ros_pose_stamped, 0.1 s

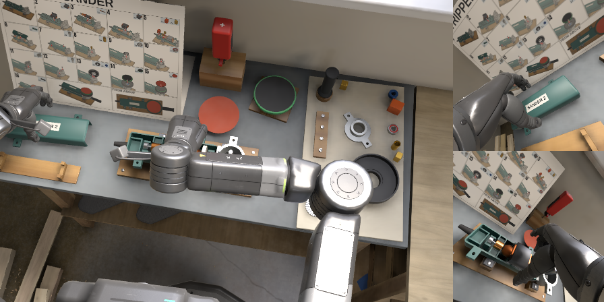R 465 66 113, 8 1 -100, 100 0 8, 72, tips 15 -12 123, 15 106 124, 6 43 75, -10 40 66, -21 39 59. L 491 410 63, -1 0 -100, -100 -4 1, 76, tips 15 -1 125, 24 -92 126, 7 -92 126, -10 -40 66, -21 -39 59. Base. Camera 72 -94 1143, 36 5 -93, 16 -99 0
right_pose: {position: {x: 0.4653, y: 0.0656, z: 0.1133}, orientation: {x: 0.707, y: 0.706, z: 0.031, w: 0.024}}
right_gripper: {position: 0.0720}
right_thumb: {thumb_x: 0.0151, thumb_y: -0.0123, thumb_z: 0.1230}
right_index: {index_x: 0.0154, index_y: 0.1059, index_z: 0.1236}
right_middle: {middle_x: 0.0059, middle_y: 0.0435, middle_z: 0.0747}
right_ring: {ring_x: -0.0098, ring_y: 0.0400, ring_z: 0.0660}
right_little: {little_x: -0.0215, little_y: 0.0394, little_z: 0.0591}
left_pose: {position: {x: 0.4910, y: 0.4104, z: 0.0626}, orientation: {x: 0.721, y: -0.693, z: -0.003, w: 0.001}}
left_gripper: {position: 0.0762}
left_thumb: {thumb_x: 0.0150, thumb_y: -0.0009, thumb_z: 0.1245}
left_index: {index_x: 0.0241, index_y: -0.0919, index_z: 0.1260}
left_middle: {middle_x: 0.0067, middle_y: -0.0924, middle_z: 0.1256}
left_ring: {ring_x: -0.0096, ring_y: -0.0403, ring_z: 0.0656}
left_little: {little_x: -0.0215, little_y: -0.0389, little_z: 0.0592}
base: {forward: 0.0000, left: 0.0000, turn_left: 0.000}

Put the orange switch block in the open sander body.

right_pose: {position: {x: 0.4656, y: 0.0649, z: 0.1246}, orientation: {x: 0.707, y: 0.706, z: 0.031, w: 0.024}}
right_gripper: {position: 0.0596}
right_thumb: {thumb_x: 0.0151, thumb_y: 0.0007, thumb_z: 0.1250}
right_index: {index_x: 0.0154, index_y: 0.0979, index_z: 0.1256}
right_middle: {middle_x: 0.0058, middle_y: 0.0433, middle_z: 0.0744}
right_ring: {ring_x: -0.0098, ring_y: 0.0400, ring_z: 0.0661}
right_little: {little_x: -0.0213, little_y: 0.0395, little_z: 0.0592}
left_pose: {position: {x: 0.4910, y: 0.4105, z: 0.0626}, orientation: {x: 0.721, y: -0.693, z: -0.003, w: 0.001}}
left_gripper: {position: 0.0763}
left_thumb: {thumb_x: 0.0151, thumb_y: -0.0010, thumb_z: 0.1246}
left_index: {index_x: 0.0240, index_y: -0.0921, index_z: 0.1259}
left_middle: {middle_x: 0.0067, middle_y: -0.0925, middle_z: 0.1256}
left_ring: {ring_x: -0.0097, ring_y: -0.0403, ring_z: 0.0650}
left_little: {little_x: -0.0213, little_y: -0.0389, little_z: 0.0593}
base: {forward: 0.0000, left: 0.0001, turn_left: 0.000}
